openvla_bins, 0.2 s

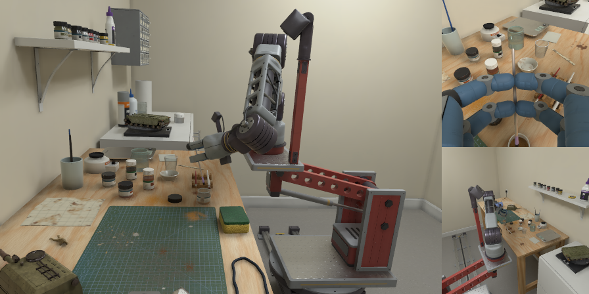R -74 18 1015, -64 20 74, 73 -13 67, 0, tips 18 -8 130, 18 6 131, -18 7 131, -18 -8 131. Base. Camera 420, 5 -97 -25

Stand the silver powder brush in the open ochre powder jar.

125 136 136 128 128 128 0 128 128 128 128 128 128 128 128 128 128 128 128 128 128 128
